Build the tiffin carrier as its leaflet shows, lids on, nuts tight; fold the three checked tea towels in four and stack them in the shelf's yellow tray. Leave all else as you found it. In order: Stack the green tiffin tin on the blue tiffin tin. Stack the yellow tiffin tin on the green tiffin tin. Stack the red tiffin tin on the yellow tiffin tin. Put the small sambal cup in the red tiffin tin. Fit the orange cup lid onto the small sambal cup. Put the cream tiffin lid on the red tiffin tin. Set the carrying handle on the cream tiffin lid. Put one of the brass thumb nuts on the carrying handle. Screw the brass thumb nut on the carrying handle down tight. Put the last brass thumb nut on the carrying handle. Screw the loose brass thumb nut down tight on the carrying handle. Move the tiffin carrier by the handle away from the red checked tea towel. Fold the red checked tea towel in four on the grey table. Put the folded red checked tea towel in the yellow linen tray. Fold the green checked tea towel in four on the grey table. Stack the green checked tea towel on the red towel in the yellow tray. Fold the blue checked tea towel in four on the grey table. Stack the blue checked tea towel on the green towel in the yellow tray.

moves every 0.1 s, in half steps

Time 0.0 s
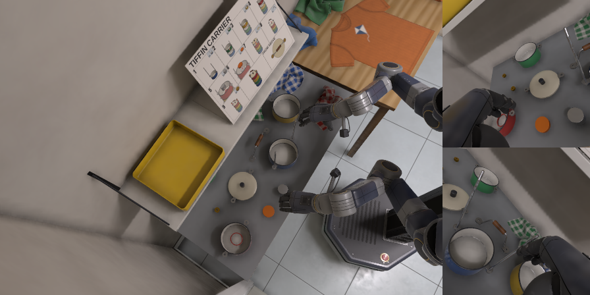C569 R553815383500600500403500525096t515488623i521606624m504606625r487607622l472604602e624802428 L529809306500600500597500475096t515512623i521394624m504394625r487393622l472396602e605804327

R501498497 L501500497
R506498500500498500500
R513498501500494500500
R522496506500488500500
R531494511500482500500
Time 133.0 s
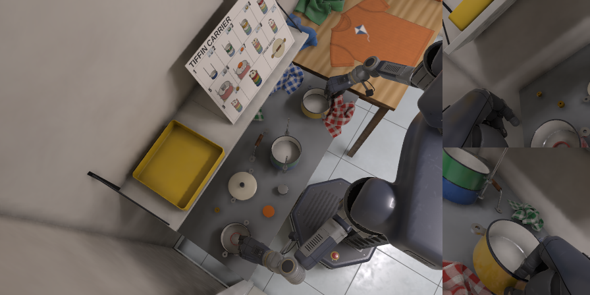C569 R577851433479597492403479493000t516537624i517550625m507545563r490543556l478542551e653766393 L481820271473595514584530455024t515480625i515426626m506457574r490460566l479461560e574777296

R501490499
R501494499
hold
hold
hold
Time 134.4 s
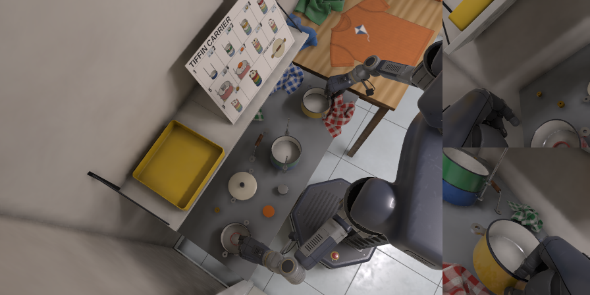C569 R577850433479597492403479493000t516537624i517550625m507545563r490543556l478542551e654765393 L481820271473595514584530455024t515480625i515426626m506457574r490460566l479461560e574777296

hold
hold
hold
hold
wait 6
R495492494
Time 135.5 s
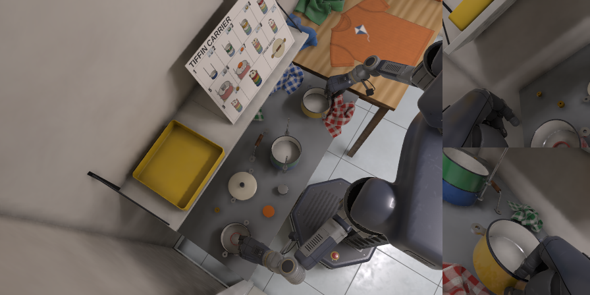C569 R577850433479597492403479493000t516537624i517550625m507545563r490543556l478542551e654765393 L481820271473595514584530455024t515480625i515426626m506457574r490460566l479461560e574777296

R488486489
R482480486
R477474483e510490508
R471470480
R469464477
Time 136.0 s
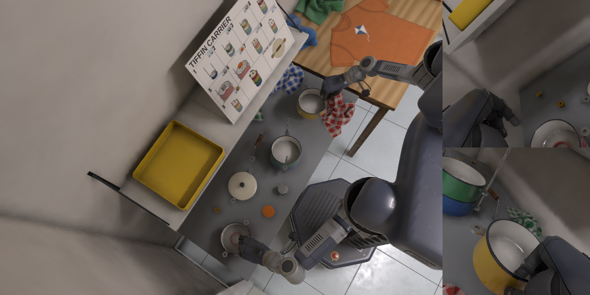C569 R570844429479598492403479492000t516537624i517550625m507545563r490543556l478542551e656763394 L481820271473595514584530455024t515480625i515426626m506457574r490460566l479461560e574777296

R467458476
R469450477
R471444477499502501500
R478438479e522472521
R487434482499504501500e524466524
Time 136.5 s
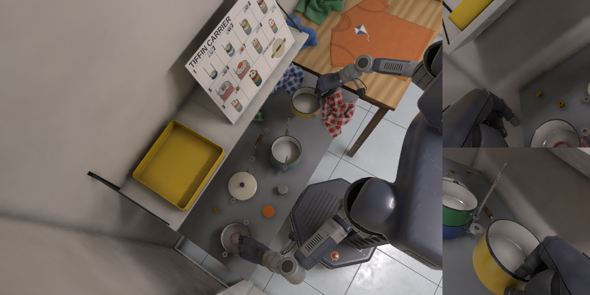C569 R563830424479598492402479494000t516537624i517550625m507545563r490543556l478542551e660758398 L481820271473595514584530455024t515480625i515426626m506457574r490460566l479461560e574777296

R492432485
R494432487501504501500
R492432485501506501500
R492432485
R492432485499504501500e512490495
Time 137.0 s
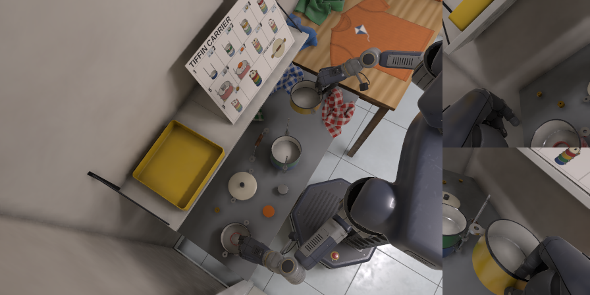C569 R560813421479598494402479497000t516537624i517550625m507545563r490543556l478542551e667749402 L481820271473595514584530455024t515480625i515426626m506457574r490460566l479461560e574777296

R492432485499504501500e508504482
R494432484499506501500e504512475
R491436478500506500500e503512479
R489442470501506501500e501506489
R484452458500508503500
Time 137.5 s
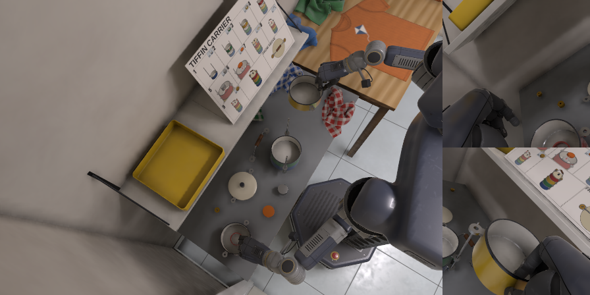C569 R557795415478597495402478503000t516537624i517550625m507545563r490543556l478542551e668751398 L481820271473595514584530455024t515480625i515426626m506457574r490460566l479461560e574777296

R483466448499510501500
R480480442500510500500
R479488438500510500500
R479494438499512501500
R479496438499512501500
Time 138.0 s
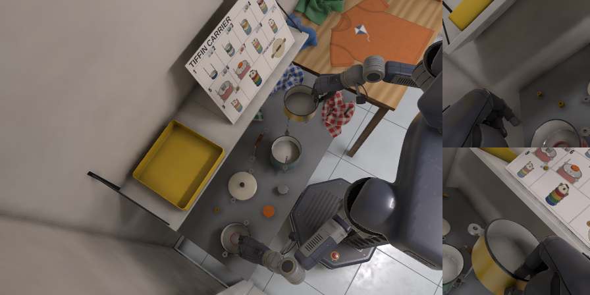C569 R552791401478597496403479513000t516537624i517550625m507545563r490543556l478542551e664759389 L481820271473595514584530455024t515480625i515426626m506457574r490460566l479461560e574777296

R479498438500510500500t502519493i502487495
R481498439500510500500
R481498439501510501500
R481498439501510501500e477520480
R481496439500510500500e472520487
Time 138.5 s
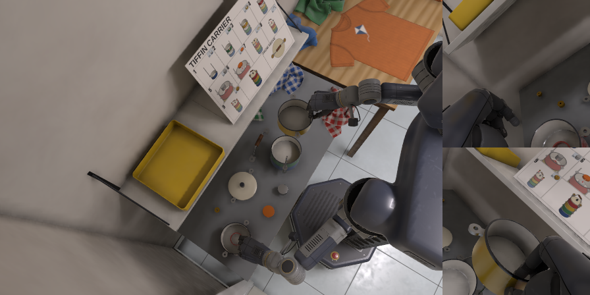C569 R546791384478597499405478522000t516537624i517550625m507545563r490543556l478542551e658767379 L481820271473595514584530455024t515480625i515426626m506457574r490460566l479461560e574777296

R482498441500510500500e469520490
R482498447500510500500e469518493
R484498452500510500500e469518495
R487498458500508503500
R491502465500506503500
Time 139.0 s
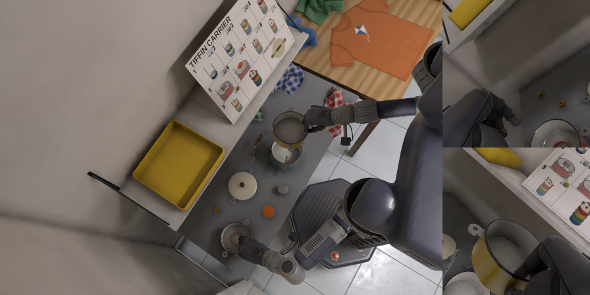C569 R540791369477597501408478532000t516537624i517550625m507545563r490543556l478542551e649772378 L481820271473595514584530455024t515480625i515426626m506457574r490460566l479461560e574777296

R495508480
R500512492500500500500
R503508497
hold
hold
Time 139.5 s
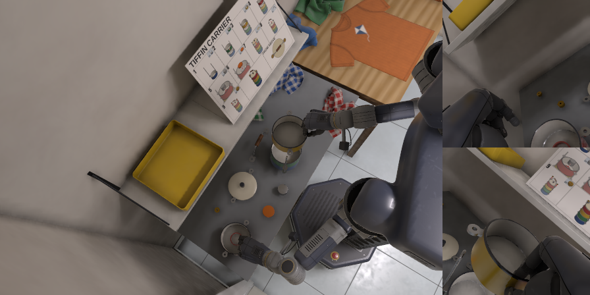C569 R540794367478597501408479532000t516537624i517550625m507545563r490543556l478542551e648772378 L481820271473595514584530455024t515480625i515426626m506457574r490460566l479461560e574777296

hold
hold
hold
R501498501
hold
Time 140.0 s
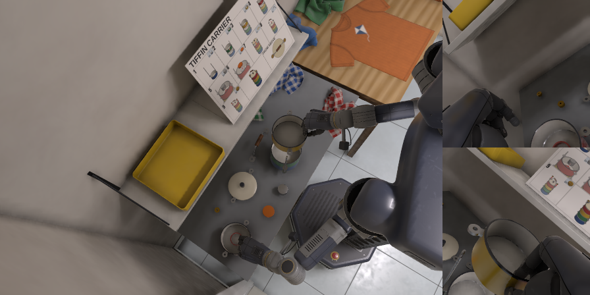C569 R540794368478598501408479532000t516537624i517550625m507545563r490543556l478542551e648772378 L481820271473595514584530455024t515480625i515426626m506457574r490460566l479461560e574777296

hold
hold
R501502499501504501500
R500504500501506501500
R500506500500506503500
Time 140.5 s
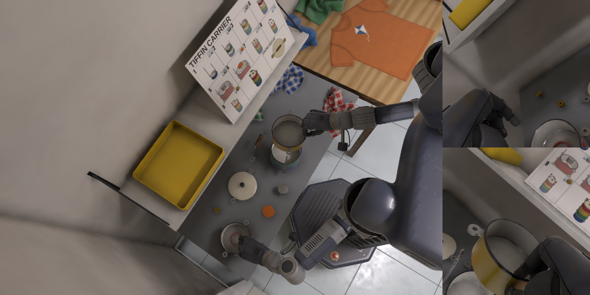C569 R539795368478597502409478535000t516537624i517550625m507545563r490543556l478542551e648773378 L481820271473595514584530455024t515480625i515426626m506457574r490460566l479461560e574777296

R499506499500506503500
R501514499500506500500
R501524499
R501530499
R501530499
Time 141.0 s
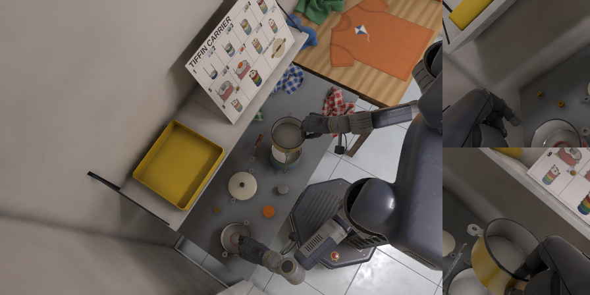C569 R539801368478597502410479538000t516537624i517550625m507545563r490543556l478542551e649772377 L481820271473595514584530455024t515480625i515426626m506457574r490460566l479461560e574777296

R503530500
R503528500
R503522500
R501516499500500503500
hold
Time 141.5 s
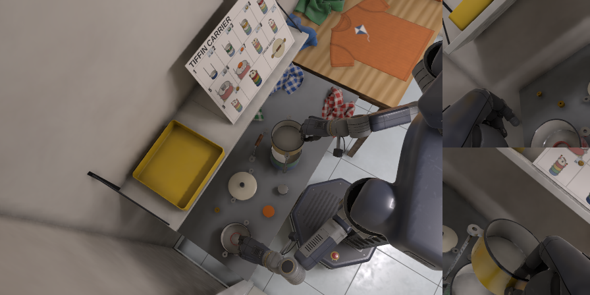C569 R539808368477597502410478538000t516537624i517550625m507545563r490543556l478542551e650771377 L481820271473595514584530455024t515480625i515426626m506457574r490460566l479461560e574777296

hold
hold
R503504500
R503510500
R503512500
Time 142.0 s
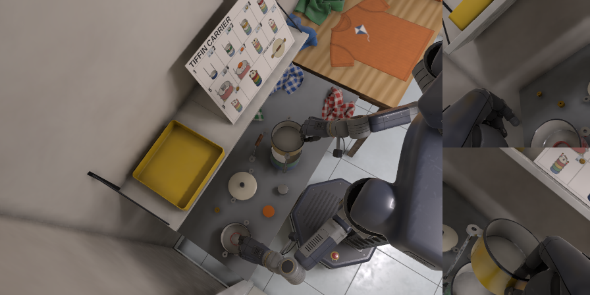C569 R539809368477597502410478538000t516537624i517550625m507545563r490543556l478542551e651771377 L481820271473595514584530455024t515480625i515426626m506457574r490460566l479461560e574777296

R501512499
R501512499
R501510499
hold
R503500500
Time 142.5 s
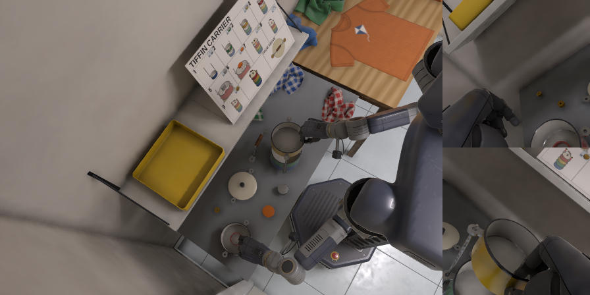C569 R539812368477597502410478538000t516537624i517550625m507545563r490543556l478542551e651771377 L481820271473595514584530455024t515480625i515426626m506457574r490460566l479461560e574777296

hold
hold
R501508499t503519492
R501518499
R501526499
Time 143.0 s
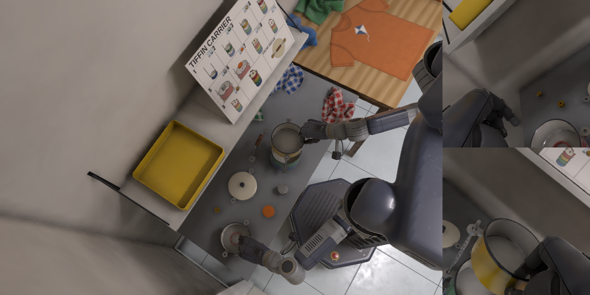C569 R539815368477597502410478538000t516537624i517550625m507545563r490543556l478542551e651771377 L481820271473595514584530455024t515480625i515426626m506457574r490460566l479461560e574777296

R501534499e498500504
R501544499
R501548499
R503546500
R501540499
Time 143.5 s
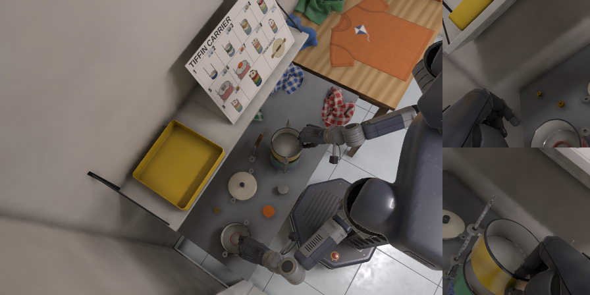C569 R539828368477597502410478538000t516537624i517550625m507545563r490543556l478542551e650772377 L481820271473595514584530455024t515480625i515426626m506457574r490460566l479461560e574777296

R501534499
R501526499
R503518500
R503512500
R503510500
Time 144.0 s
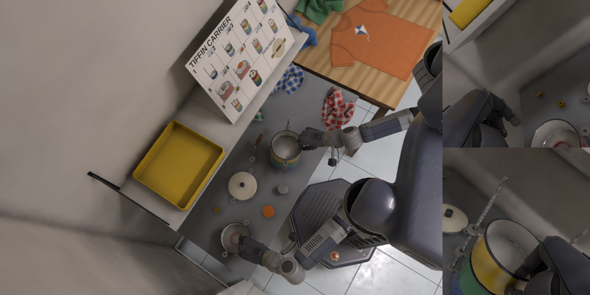C569 R539834368477597502410478538000t516537624i517550625m507545563r490543556l478542551e649772375 L481820271473595514584530455024t515480625i515426626m506457574r490460566l479461560e574777296

R500510500
R500506500
hold
hold
R503502500t503514495i502490496
R501500499t501505499i501497499
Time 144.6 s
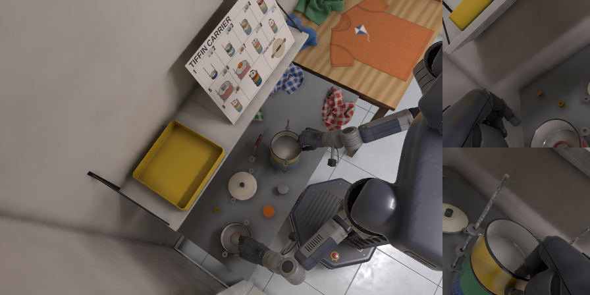C569 R539834368477597502410478538000t516537624i517550625m507545563r490543556l478542551e649772375 L481820271473595514584531455024t515480625i515426626m506457574r490460566l479461560e574777296

Rt500499500i500501500
R501500499t500498500i499502501
Rt500498500i499504501
Rt500497499i499505500
Rt500489500i498515500m500499505r500498504l501498504
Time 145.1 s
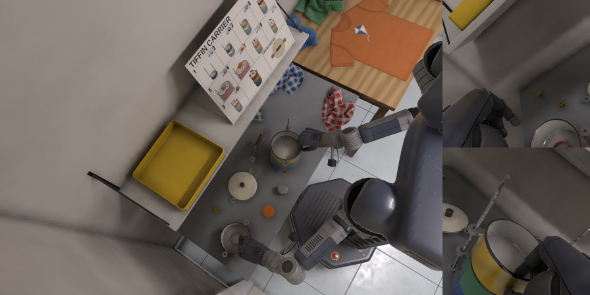C569 R539834368477597502410478538001t516533624i516553626m507545563r490543556l478542551e649772375 L481820271473595514584530455024t515480625i515426626m506457574r490460566l479461560e574777296

Rt500491500m500497505l500499503
Rt500496501m500499508r500498507l501498506
Ri500504500m500500504l500499503
Rt499502500m500501504r500500504l500500503
Rr500500502l500500502
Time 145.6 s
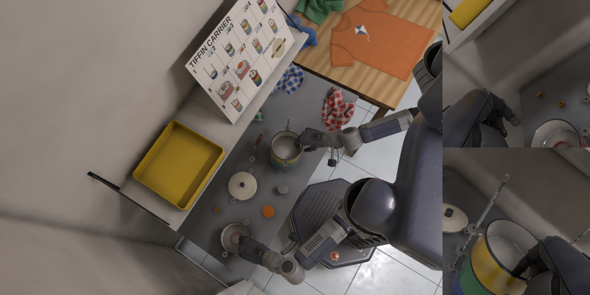C569 R539834368477597502410478538014t515527625i515567626m507544571r490541563l478540557e649772375 L481820271473595514584530455024t515480625i515426626m506457574r490460566l479461560e574777296

R501496499m500500502r500500502
R501486499i500499500m499500502 L501506499
R503472500r500500502l501500501 L501514499t500499500i500501500
R501452501m500500502r500499501 L500520500
R500436500m500500501 L501526501499498499500
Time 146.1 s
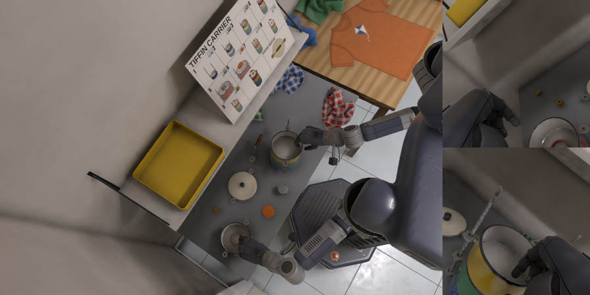C569 R539828368477597502410478538013t515527624i515566626m506544574r490541566l478540559e650772376 L481823271473595514584530455023t515480625i515427626m506457574r490460566l479461560e574777296

R501422499e504496513 L501532501i500501500
R501412499e501498513 L503536500500500497500t500498500i500502500
R501406499e498500507 L501534499t500499500
R504406504500498500500i499501499e494502503 L500534500499500499500t500498500
R512416519501490499500 L500534500i500501500
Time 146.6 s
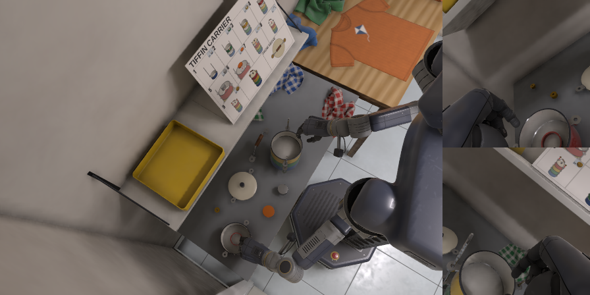C569 R539804368477597502410477537013t515527624i515566626m506544574r490540566l479540559e650771378 L481833271475596513585528455021t515478625i515428626m506457574r490460566l479461560e573778295

R521430535503482497500t500499500 L500534500499500499500i500502500
R530450551504474496500i500501500 L501534499t500494499i500506499r500500499l500500499
R534466561504468496500t500498500i500502500 L503534500499500499500t500499500i500502500r499500500l501500500
R536472564504466496500l500499501e534470534 L503534500497500497500t500499500r499500500
R535474563503466497500t500498500e529468547 L501534501t500501500i499500500r500500501
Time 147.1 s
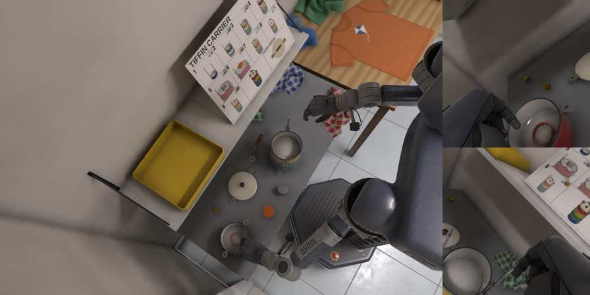C569 R546792380479598500403480516015t515526624i515568625m506544574r490540566l479540559e658766383 L481841271476596513585527455016t515475624i516431625m506457574r490460566l479461559e571778294

R532476563503468497500e523466555 L500534500499498499500
R531476561503468497500t500498500i500502500e518462559 L500532500500498497500t500499500i500502500
R529478560502466496500e516456563 L500528500i500501500
R525478558503466497500t501498500i500503500e511454563 L501524499
R522480558501468499500 L501522499
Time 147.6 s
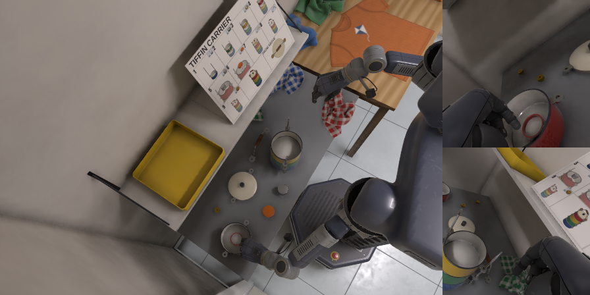C569 R555785399484599497403484481019t515523624i515570625m506544574r490540566l478539560e663755399 L481851271478597512586525455015t515474624i515432626m506457574r490460566l479461560e569779292

R521482556501468499500t501498500e496474544 L500520497
R520484555501468499500t500499500e484490533 L500518497
R520484552500466497500t500498500i500502500e475504526 L501516499
R520486552500466497500e470504530 L501516499
R519486551500468500500t500498500e469502531 L501516499
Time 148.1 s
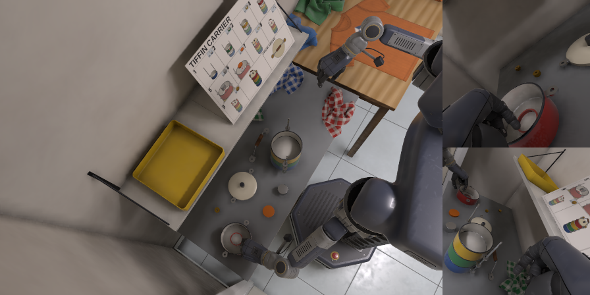C569 R560781413487599493412485455022t515521624i515572625m506544574r490540566l478539560e659752409 L481856271478597512586525456015t515474624i515432625m506457574r490460566l479461560e568779290

R517488546501472499500e473494533 L501516499
R515490538500476497500i500501500e480484534 L501516499
R513492526500482497500t500499500e483488526 L500516497
R509494516501488499500e487498512 L500512497
R504496507 L501508499
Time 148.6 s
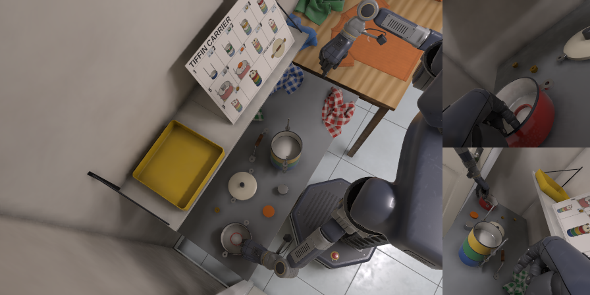C569 R564778424490599491425486435024t515520624i515574625m506544574r490540566l478539560e653750416 L480860271478597512586525456015t515474624i515432625m506457574r490460566l479461560e566780289

hold
R500498497500500500500
hold
Lt500496500i500505500
Lt500495500
Lt500495500i500506500
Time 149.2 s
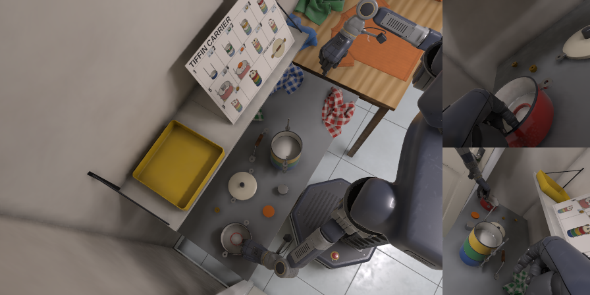C569 R564778424490599491425486435025t515520624i515574625m506544574r490540566l478539560e653750416 L480861271478597512586525456011t515472624i515435626m506457574r490460566l479461560e566780289

Lt500496500i501506500
Lt500496500i501506500
Lt500496500i501506500
Lt500496500i500506500
Lt500496500i500506500
